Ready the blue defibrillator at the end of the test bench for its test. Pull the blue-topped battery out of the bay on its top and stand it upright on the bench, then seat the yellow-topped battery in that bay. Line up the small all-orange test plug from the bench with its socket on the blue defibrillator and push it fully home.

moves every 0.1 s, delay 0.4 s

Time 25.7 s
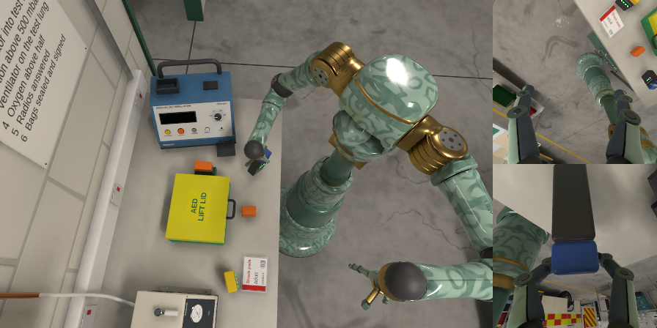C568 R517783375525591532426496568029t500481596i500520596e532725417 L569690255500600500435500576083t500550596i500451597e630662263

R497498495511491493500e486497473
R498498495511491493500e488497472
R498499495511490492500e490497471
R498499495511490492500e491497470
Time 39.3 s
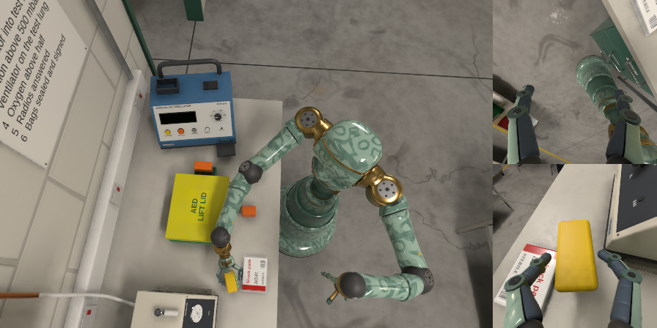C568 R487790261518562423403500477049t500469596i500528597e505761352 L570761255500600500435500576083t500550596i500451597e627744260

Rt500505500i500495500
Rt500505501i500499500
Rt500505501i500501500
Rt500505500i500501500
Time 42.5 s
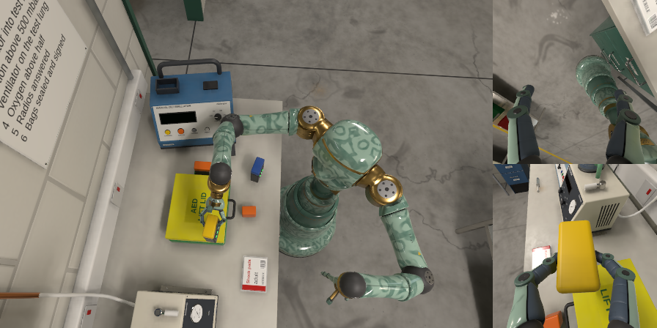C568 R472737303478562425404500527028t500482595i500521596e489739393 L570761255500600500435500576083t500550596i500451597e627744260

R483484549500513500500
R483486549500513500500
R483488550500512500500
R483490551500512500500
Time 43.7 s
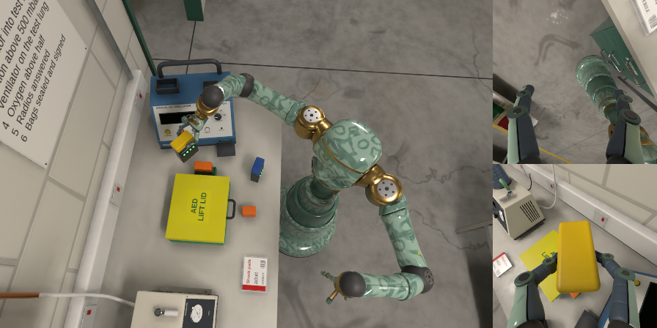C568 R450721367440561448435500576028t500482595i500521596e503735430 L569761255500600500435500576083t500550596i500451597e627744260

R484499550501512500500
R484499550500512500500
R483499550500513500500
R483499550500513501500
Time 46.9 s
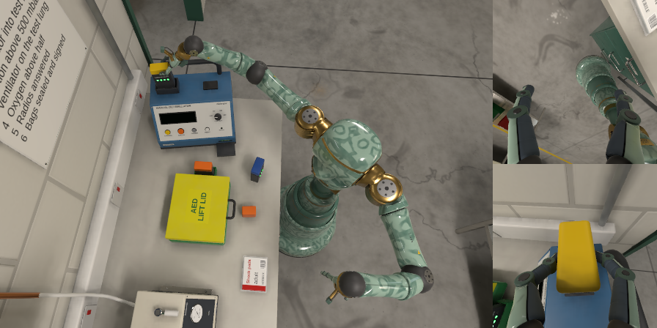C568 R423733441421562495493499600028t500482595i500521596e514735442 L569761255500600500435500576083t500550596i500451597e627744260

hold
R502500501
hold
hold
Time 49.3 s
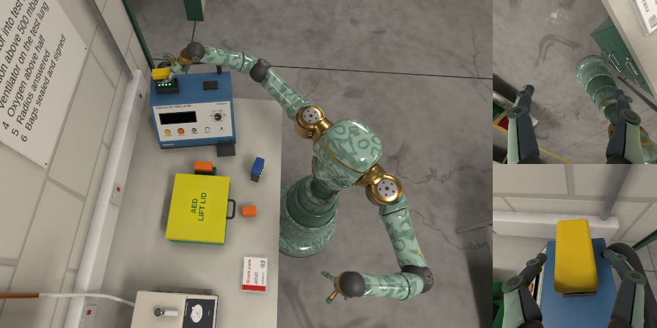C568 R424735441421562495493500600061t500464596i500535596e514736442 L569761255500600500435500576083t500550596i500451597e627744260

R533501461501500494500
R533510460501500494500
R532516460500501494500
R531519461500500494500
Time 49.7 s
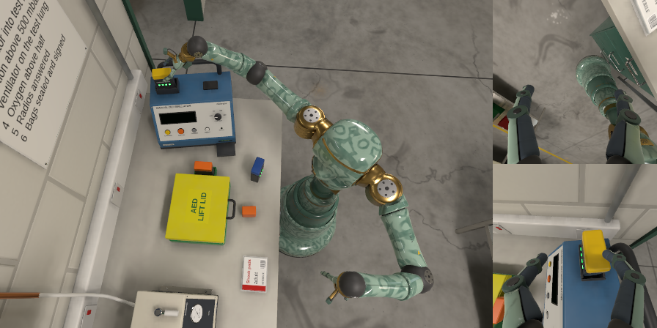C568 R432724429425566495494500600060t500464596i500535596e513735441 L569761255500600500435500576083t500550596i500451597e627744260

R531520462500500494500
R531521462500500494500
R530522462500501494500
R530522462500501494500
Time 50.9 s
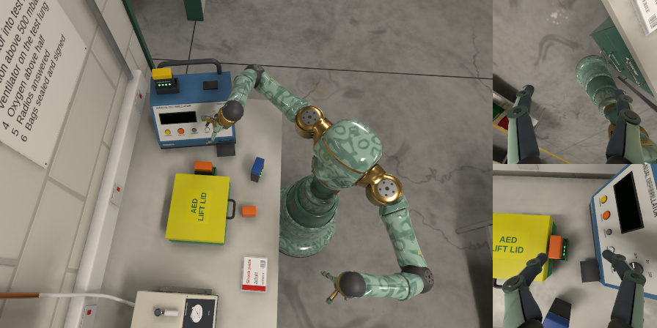C568 R469749378445584498496499600060t500464596i500535596e506738434 L570761255500600500435500576083t500550596i500451597e627744260

R529525464500500494500
R529526464500500494500e485506458
R529526464500501494500e487500460
R529525465500501494500e490496458
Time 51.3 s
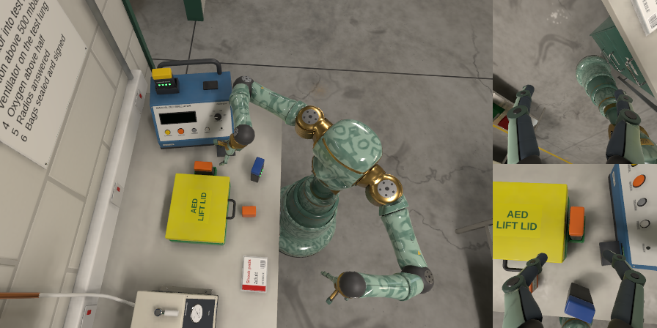C568 R481760362453588499497500600060t500464596i500535596e497741421 L570761255500600500435500576083t500550596i500451597e627744260

R528526465500500494500e493496457
R527527465500501494500e496502456
R526528467500501494500
R525529470500500494500
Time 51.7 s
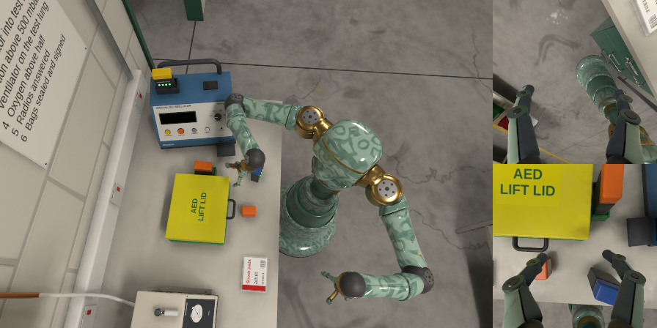C568 R493772346461592499497500600060t500464596i500535596e491742403 L570761255500600500435500576083t500550596i500451597e627744260

R518528479
R511524488
R505514496
hold
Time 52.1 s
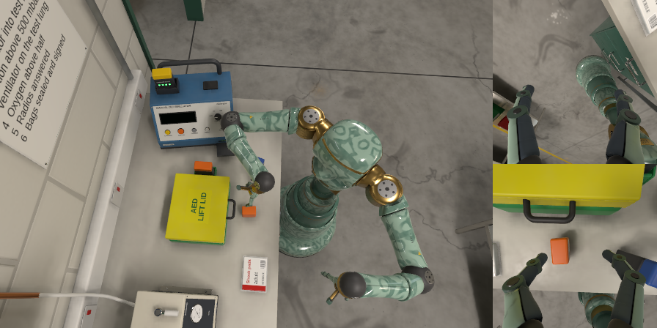C568 R504784331470595500498499600060t500464596i500535596e490746385 L570761255500600500435500576083t500550596i500451597e627744260

hold
hold
hold
hold
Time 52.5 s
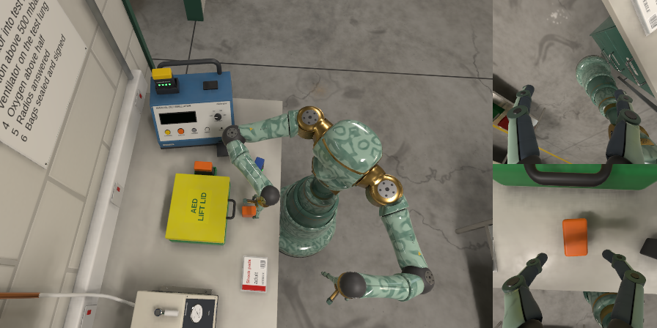C568 R508792325471596500498500600060t500464596i500535596e491750381 L570761255500600500435500576083t500550596i500451597e627744260

R499500502
R498500503
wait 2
R497510500500501499500
R494520500
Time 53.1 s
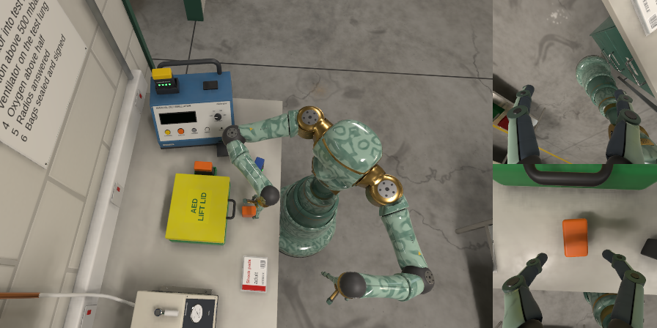C568 R508792326471596500498500600060t500464596i500535596e491750382 L570761255500600500435500576083t500550596i500451597e627744260

R493522501499501499500
R495520501
R497515501
R498509501
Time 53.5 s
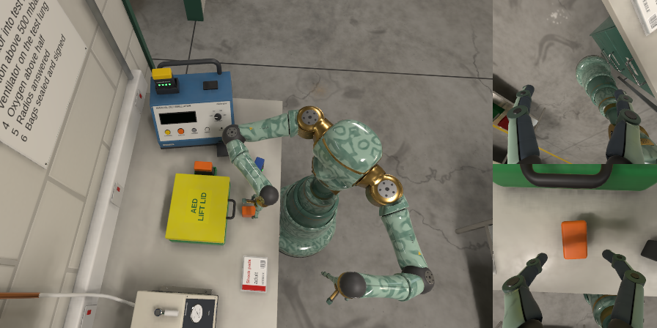C568 R507796326472596500499499600060t500464596i500535596e491752382 L570761255500600500435500576083t500550596i500451597e627744260

R499504501
hold
hold
hold
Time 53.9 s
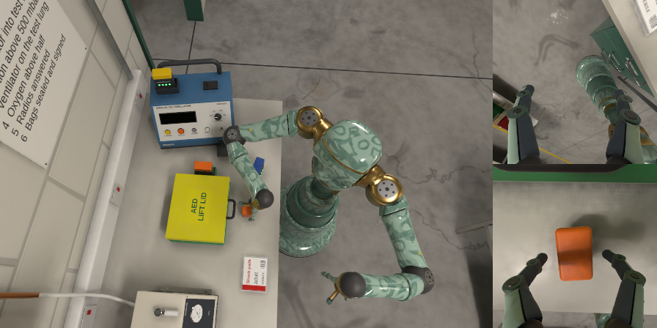C568 R505803326473596499499500600060t500464596i500535596e491755384 L570761255500600500435500576083t500550596i500451597e627744260

Rt500504500i500494500
hold
Ri500494500
Rt500502500i500494500
Rt500502500i500495500
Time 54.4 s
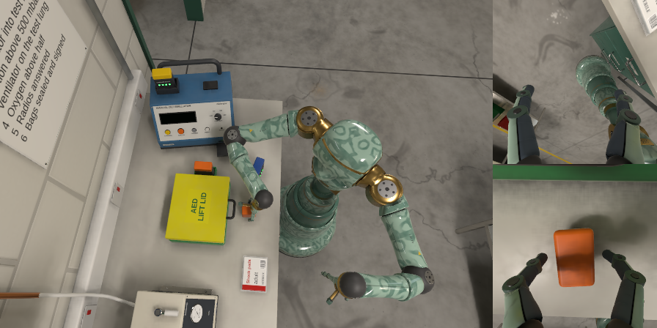C568 R504804326473596499499500600058t500465596i500534596e491755384 L570761255500600500435500576083t500550596i500451597e627744260

Rt500498500i500495500
Ri500495500
Ri500495500
Ri500495500
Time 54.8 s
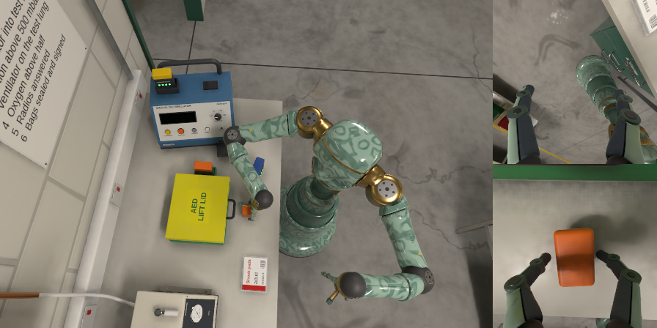C568 R504804326473596499499500600047t500469596i500526596e491755384 L570761255500600500435500576083t500550596i500451597e627744260

Ri500495500
Ri500495500
Ri500495500
Ri500495500
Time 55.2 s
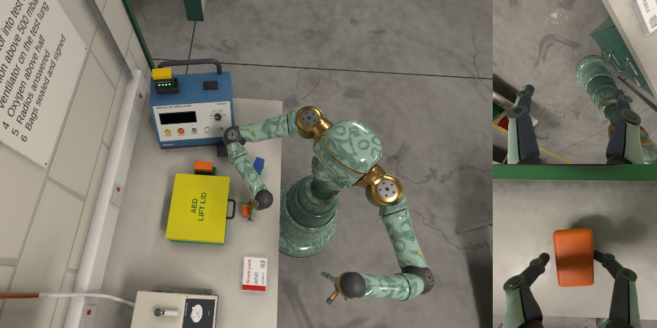C568 R504804326473596499499500600044t500467596i500521597e491755384 L570761255500600500435500576083t500550596i500451597e627744260

Ri500495500
Ri500495500
Ri500495500
Ri500495500
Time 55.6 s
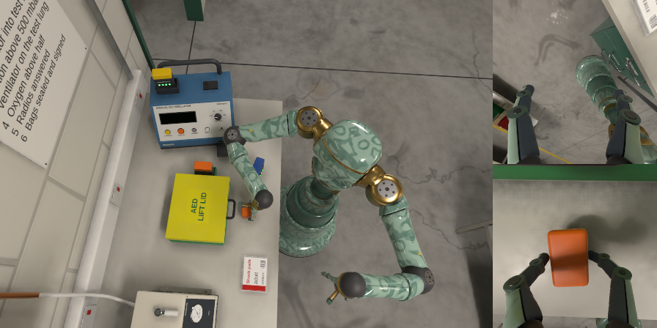C568 R504804326473596499499500600039t500466596i500517597e491755384 L570761255500600500435500576083t500550596i500451597e627744260

Ri500495500
Rt500509500i500491496
Rt500524497i500475485
Rt500536489i500466469
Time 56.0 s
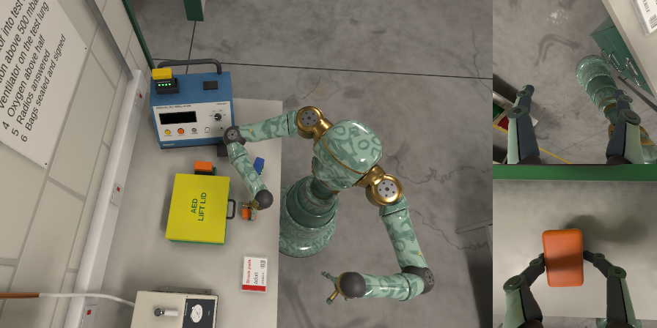C568 R504804326473596499499500600035t500466596i500512597e491755384 L570761255500600500435500576083t500550596i500451597e627744260

Rt500537486i500463463
Rt500537485i500462462
hold
hold
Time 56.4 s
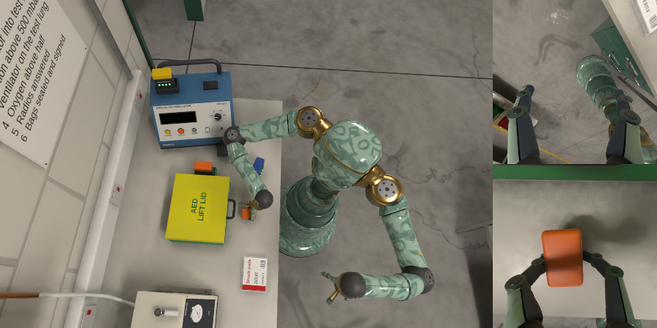C568 R504804326473596499499500600030t500470596i500510597e491755384 L570761255500600500435500576083t500550596i500451597e627744260

R501486502t500535486i500462463
R501472505
R501461515
R501456525500499500500
R502455533
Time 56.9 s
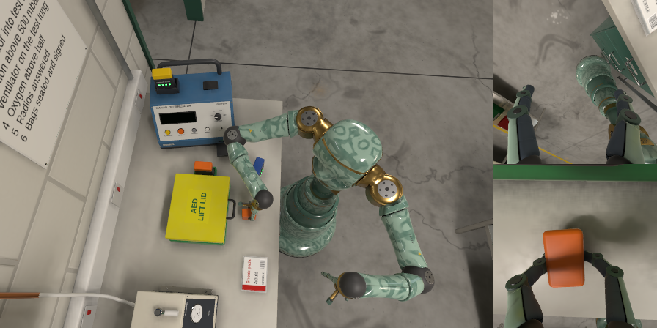C568 R504804326473596500499500600029t500471596i500511597e491754384 L570761255500600500435500576083t500550596i500451597e627744260

R502457538
R501460541501499500500e502476537
R501462543
R499465545
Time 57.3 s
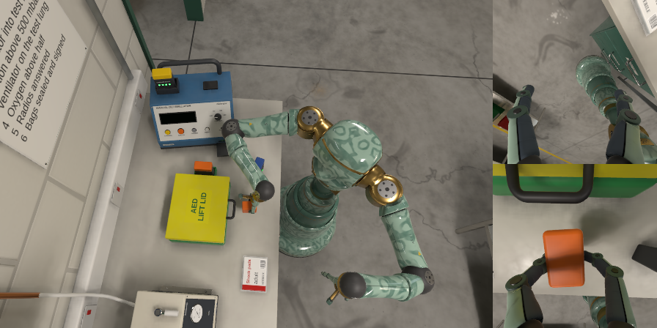C568 R505787333473596499498501600029t500471596i500511597e490746392 L570761255500600500435500576083t500550596i500451597e627744260

R495467546
R490470547500499499500
R487473548
R486477550500499500500
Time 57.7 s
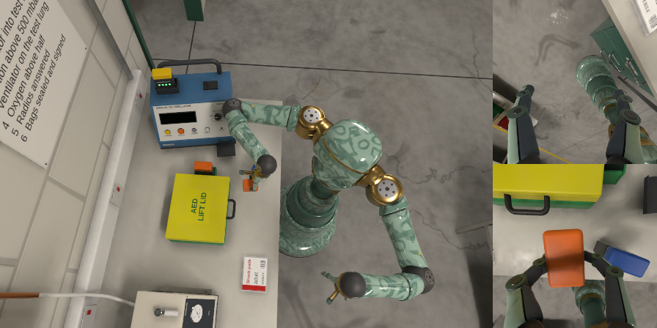C568 R506770350473596499497500600029t500471596i500511597e493737410 L570761255500600500435500576083t500550596i500451597e627744260

R484480551
R481482550500499500500
R479483550
R478485550
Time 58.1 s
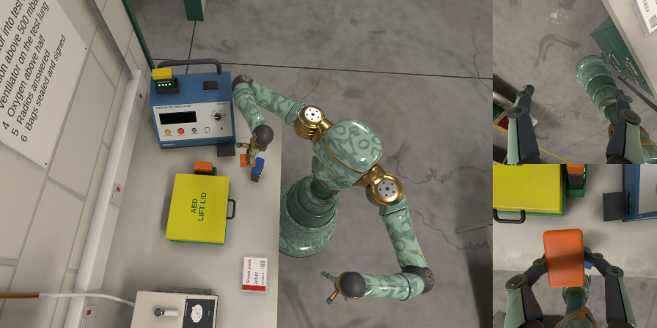C568 R501758371474596499496500600029t500471596i500511597e505736433 L570761255500600500435500576083t500550596i500451597e627744260

R476487549501499500500e532502521
R475489549e531493517
R475490549500499500500e529485513
R475490549e525481509
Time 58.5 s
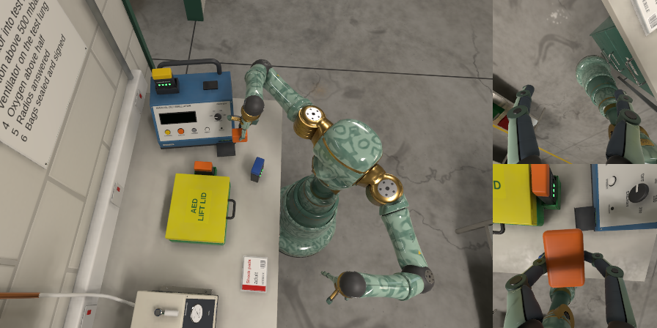C568 R493750392473596498495500600029t500471596i500511597e522738448 L570761255500600500435500576083t500550596i500451597e627744260

R475491549500498500500e519480505
R475492548e512479501
R475493547501499501500
R477496544
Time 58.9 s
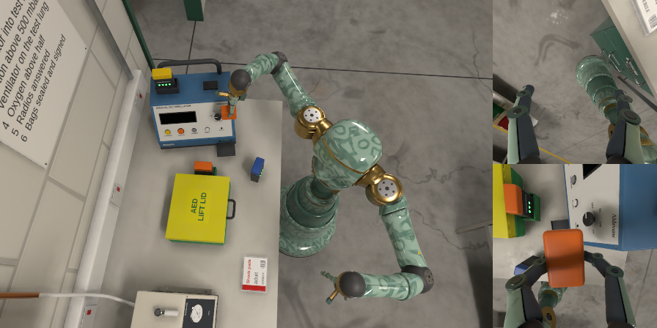C568 R483746414474597498494500600029t500471596i500511597e535733454 L569761255500600500435500576083t500550596i500451597e627744260

R480500539
R484505532500499500500
R488509524
R494512513
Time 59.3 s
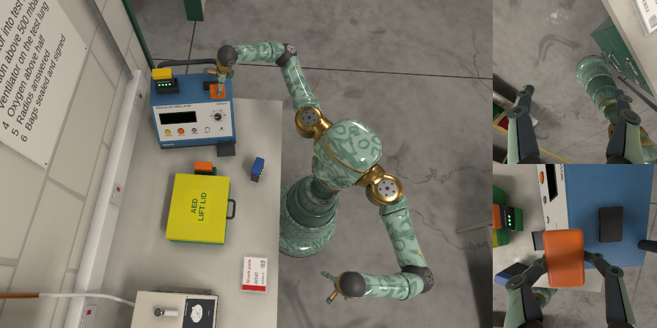C568 R472743435473596499493499600029t500471596i500511597e537728454 L570761255500600500435500576083t500550596i500451597e627744260

R499513505
R502508501
R502502499
hold
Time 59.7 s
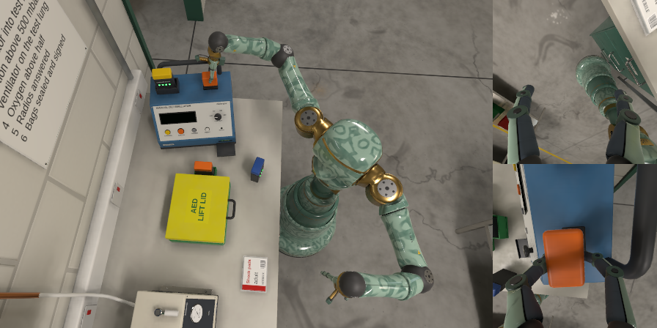C568 R465746447474596498492500600029t500471596i500511597e535728453 L569761255500600500435500576083t500550596i500451597e627744260

hold
hold
hold
R502499500
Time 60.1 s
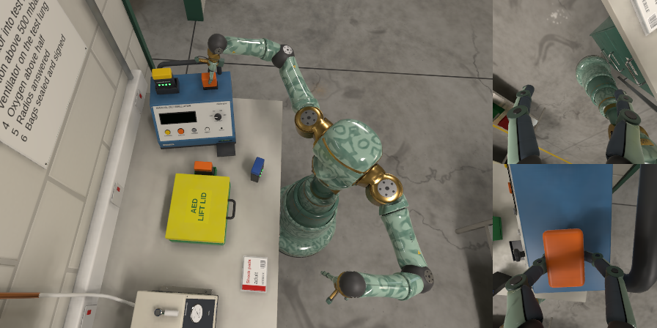C568 R465749448474596498492499600029t500471596i500511597e536729453 L570761255500600500435500576083t500550596i500451597e627744260

R503499499
hold
hold
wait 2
R502500501500500501500
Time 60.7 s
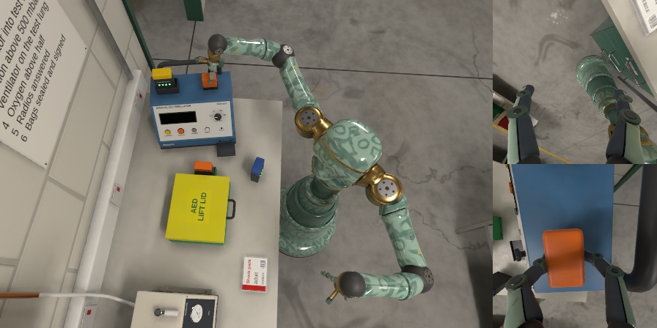C568 R465749447474596498492499600029t500471596i500511597e536729454 L569761255500600500435500576083t500550596i500451597e627744260

R502501501
R502502500
R501505500
R501507500i500462464
R501510501
R501512501
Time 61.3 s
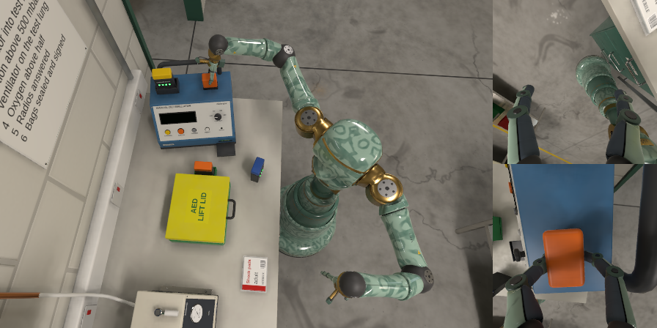C568 R465750447473596498492499600029t500471596i500511597e537729454 L570761255500600500435500576083t500550596i500451597e627744260

R500511501
hold
hold
R500504501
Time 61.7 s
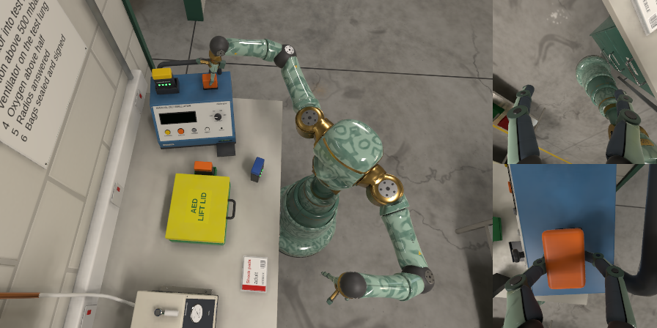C568 R466751447472596498492500600029t500471595i500511596e538729454 L570761255500600500435500576083t500550596i500451597e627744260

R500499501
R500497501
R501496501
Rt500535486i500461463
hold
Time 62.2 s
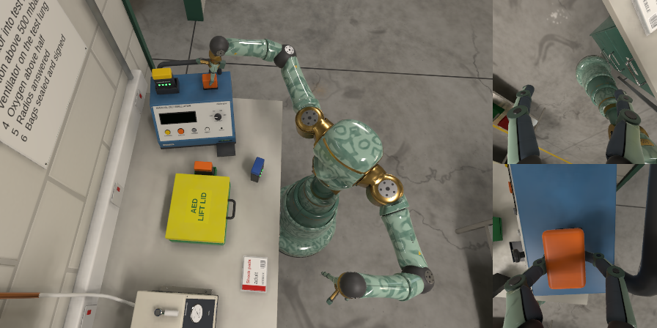C568 R466751447472596498492500600029t500471595i500511596e537729454 L570761255500600500435500576083t500550596i500451597e627744260

hold
Rt500520496i500475486
Rt500501500i500499500
Rt500498500i500502500
Rt500496500i500503500
Rt500491500i500516499
Rt500482500i500529499
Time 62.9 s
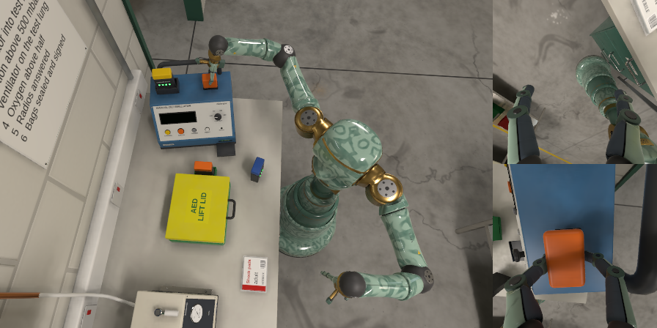C568 R465750447473596499492499600030t500471595i500512597e537729454 L569761255500600500435500576083t500550596i500451597e627744260

Rt500487500i500525499
Rt500496500i500515499
Rt500505500
hold
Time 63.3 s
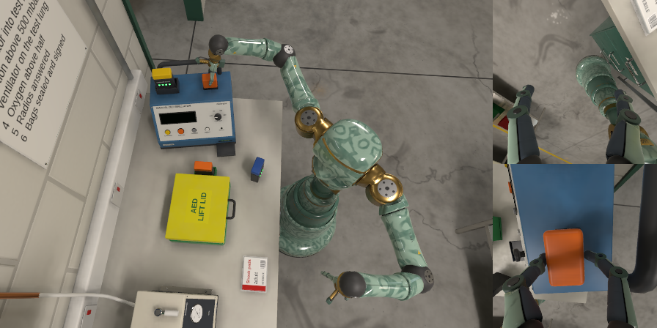C568 R466750447473596499492499600048t500463596i500521597e537728454 L570761255500600500435500576083t500550596i500451597e627744260

Rt500503500
hold
R501493500
R502482500
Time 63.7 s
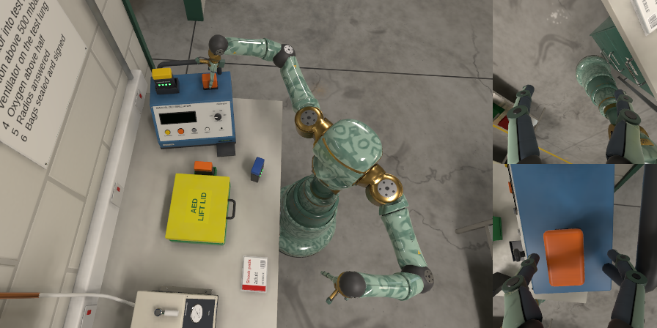C568 R466750447473596498492499600072t500458596i500541597e537729454 L569761255500600500435500576083t500550596i500451597e627744260

R506470501
R513462502e501485497
R521459502e512473497
R528460502e522468497
R529465502e524472497
